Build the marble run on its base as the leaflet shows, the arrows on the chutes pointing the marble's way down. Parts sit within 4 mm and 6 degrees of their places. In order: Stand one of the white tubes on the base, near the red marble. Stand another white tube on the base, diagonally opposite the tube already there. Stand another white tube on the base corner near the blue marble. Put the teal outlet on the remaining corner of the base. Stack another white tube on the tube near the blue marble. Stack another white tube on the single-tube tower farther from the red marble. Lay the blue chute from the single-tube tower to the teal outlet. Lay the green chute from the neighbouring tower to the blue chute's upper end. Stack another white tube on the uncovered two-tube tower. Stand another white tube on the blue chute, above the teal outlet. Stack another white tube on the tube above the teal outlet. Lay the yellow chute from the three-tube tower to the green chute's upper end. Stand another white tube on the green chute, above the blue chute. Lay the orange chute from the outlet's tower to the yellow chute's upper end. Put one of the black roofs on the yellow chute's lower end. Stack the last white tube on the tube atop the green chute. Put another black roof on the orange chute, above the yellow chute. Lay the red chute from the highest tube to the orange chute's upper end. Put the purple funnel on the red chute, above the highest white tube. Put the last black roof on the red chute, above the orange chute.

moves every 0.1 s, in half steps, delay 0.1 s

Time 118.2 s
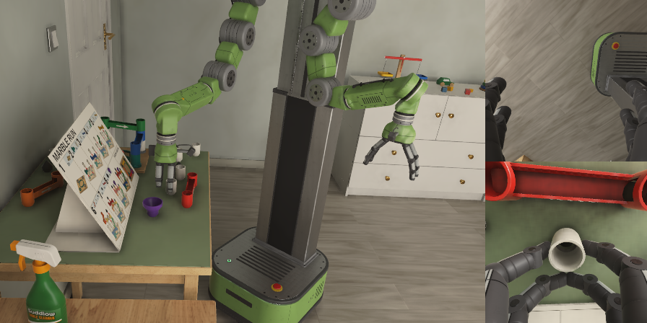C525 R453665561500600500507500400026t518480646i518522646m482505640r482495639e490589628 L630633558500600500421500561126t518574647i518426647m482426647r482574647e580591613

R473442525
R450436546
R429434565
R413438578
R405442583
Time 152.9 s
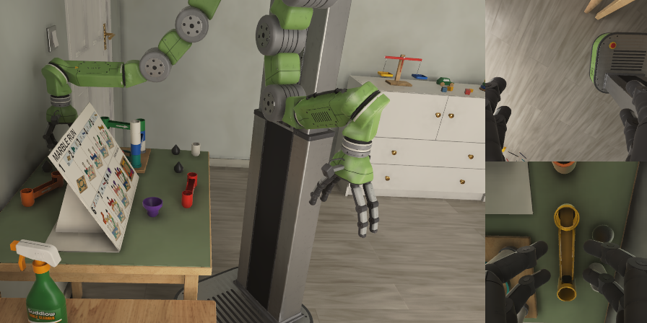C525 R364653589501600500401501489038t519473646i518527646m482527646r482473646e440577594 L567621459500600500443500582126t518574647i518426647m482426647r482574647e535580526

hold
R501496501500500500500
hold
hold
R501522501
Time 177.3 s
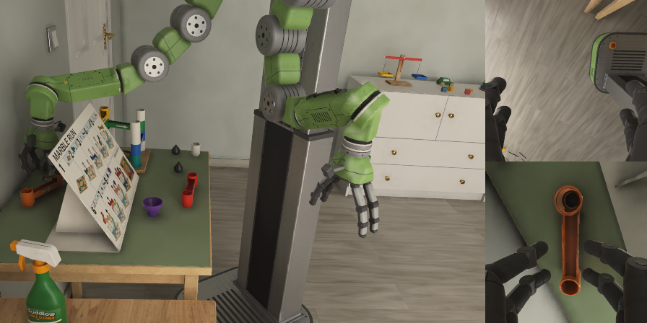C525 R363654544487599504594514470037t518473646i518526646m482527646r482473646e438572575 L567621459500600500443500582126t518574647i518426647m482426647r482574647e535580526

R501558501
R500554500500502500500
R500538500
R501522501
R503510503
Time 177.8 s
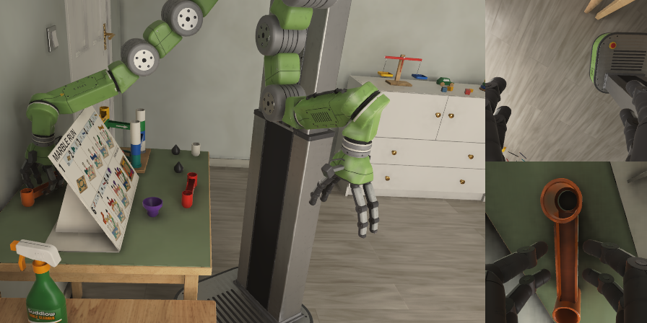C525 R363666544487599504594514469037t518473646i518526646m482527646r482473646e432567572 L567621459500600500443500582126t518574647i518426647m482426647r482574647e535580526

R503506503
hold
hold
hold
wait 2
Rt500505500i500495500m500495500r500505500
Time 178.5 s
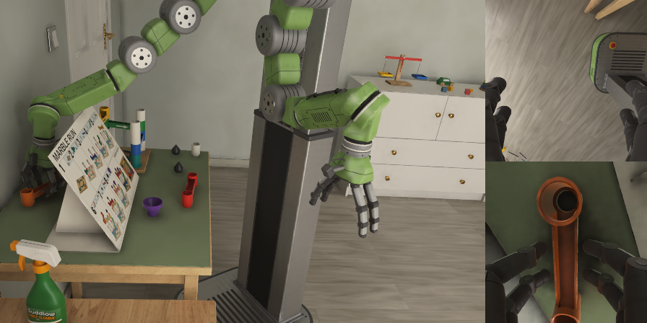C525 R363668544487599504594514469037t518473646i518526646m482527646r482473646e430566571 L567621459500600500443500582126t518574647i518426647m482426647r482574647e535580526

Rt500511500i500489500m500489500r500511500
Rt500512500i500489500m500488500r500512500
Rt500507498i500489497m500489497r500511497
Rt500517492i500474488m500474488r500526488
Rt500528484i500459475m500460475r500540475
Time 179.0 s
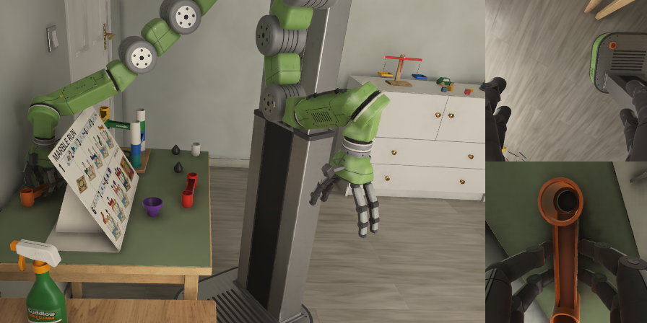C525 R363668544487599504594514469021t518482647i518519647m482519647r482482647e430566571 L567621459500600500443500582126t518574647i518426647m482426647r482574647e535580526

R500490500t500530483i500457472m500457472r500542473
R501474501r500541474
R502458507500496500500m500458473
R506448517500490500500
R507440534500474497500r500540475
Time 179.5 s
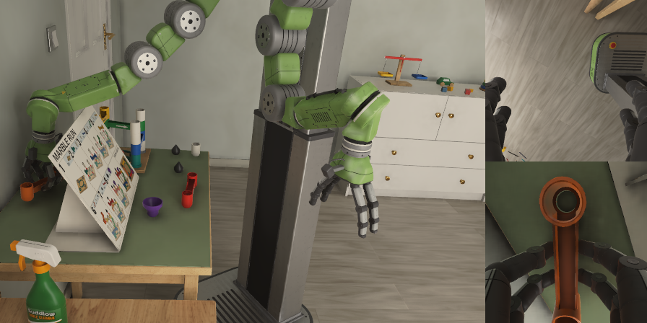C525 R363662545487599504595514471018t518484645i518518646m482518646r482484645e434569573 L567621459500600500443500582126t518574647i518426647m482426647r482574647e535580526

R508434549501450496500
R507434559503432494500
R509442561503422494500
R507448559501418493500
R506452555500418494500
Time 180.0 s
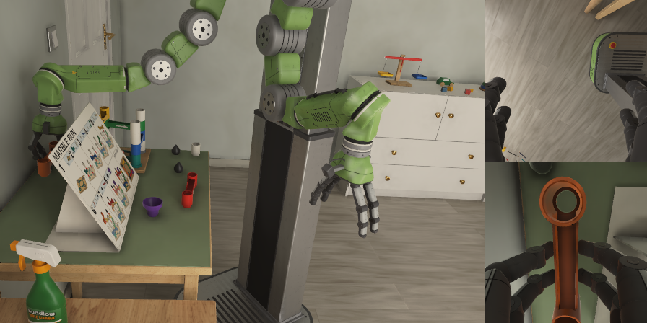C525 R365647558490599499597510521018t518484645i518518646m482518646r482484645e443576583 L567621459500600500443500582126t518574647i518426647m482426647r482574647e535580526

R507456554500418497500
R508458552500416497500
R508456552499416499500
R507454554497418500500
R510454556496418502500
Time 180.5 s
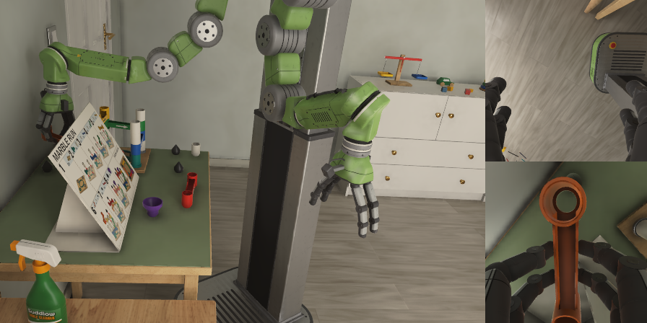C525 R367636571495600492559509580018t518484645i518518646m482518646r482484645e445575590 L567621459500600500443500582126t518574647i518426647m482426647r482574647e535580526

R514450560496420502500
R516450559496428502500
R518452553496442502500
R521456548497460500500
R528460543500474500500
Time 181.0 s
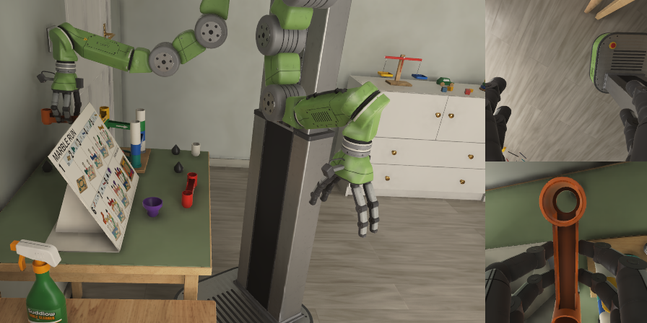C525 R371624585500599486502514599018t518484645i518518646m482518646r482484645e447572596 L567621459500600500443500582126t518574647i518426647m482426647r482574647e535580526

R535464541500486500500
R542468540
R546474538
R549482530
R559488520
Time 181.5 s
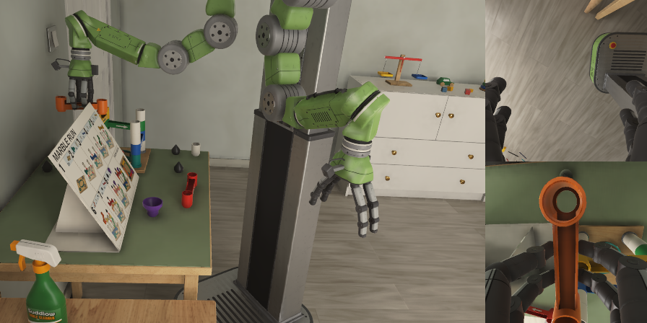C525 R380616595500599486493514599018t518484645i518518646m482518646r482484645e454571599 L567621459500600500443500582126t518574647i518426647m482426647r482574647e535580526

R574492512e568488498 Le500502500
R584496502
R587500489
R576506484
R556506484
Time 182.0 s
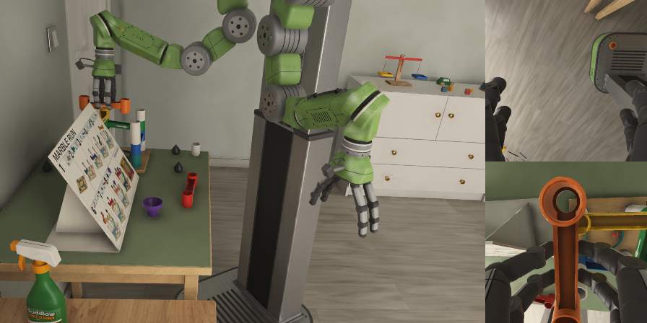C525 R399615596500599486494514599018t518484645i518518646m482518646r482484645e472570598 L567621459500600500443500582126t518574647i518426647m482426647r482574647e535580526

R532504489t500528485i500457472m500458472
R514502494
hold
hold
hold
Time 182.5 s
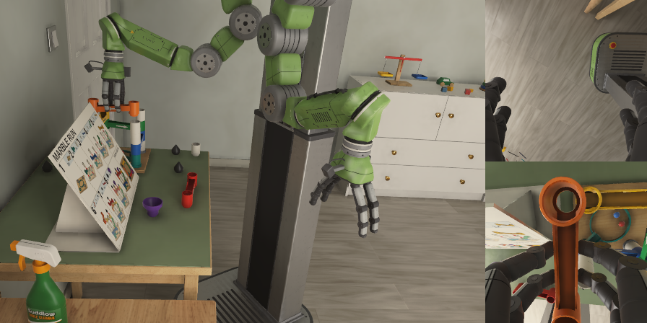C525 R405615594501599486494514599018t518484645i518518646m482518646r482483645e479571598 L567621459500600500443500582126t518574647i518426647m482426647r482574647e535580526

R500502506
R502506510503498500500
R500508514
R499510516506498500500
R499510516
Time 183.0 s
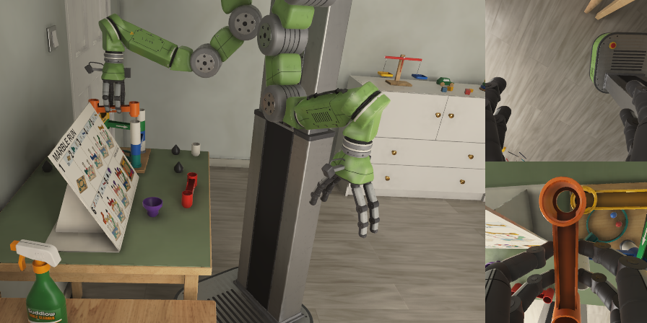C525 R405617596501599488493513599018t518484645i518518646m482518646r482483645e479571598 L567621459500600500443500582126t518574647i518426647m482426647r482574647e535580526

R500512514504500501500
R500512514504500501500
R500512511504500501500
R500510508503500500500
R502508507
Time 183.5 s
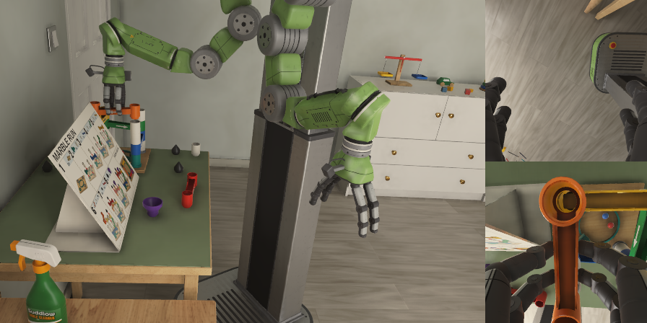C525 R405620599501600491492509599018t518484645i518518646m482518646r482483645e479572598 L567621459500600500443500582126t518574647i518426647m482426647r482574647e535580526

R502508504
R500508503501500501500
R501510501
R501512501
R500516500
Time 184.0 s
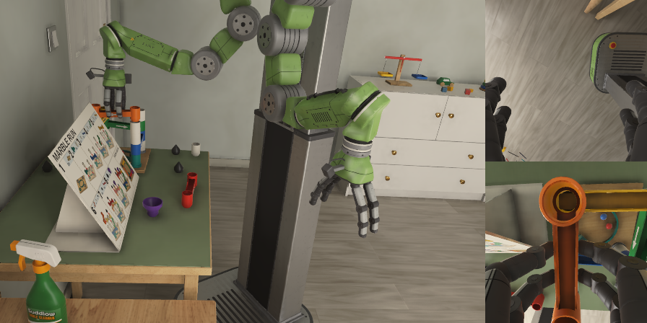C525 R405622600500600492492508599018t518484645i518518646m482518646r482483645e480573598 L567621459500600500443500582126t518574647i518426647m482426647r482574647e535580526

R500518500
R501524501
R504528501
R504528501t500528484i500458473m500459474r500541474
hold
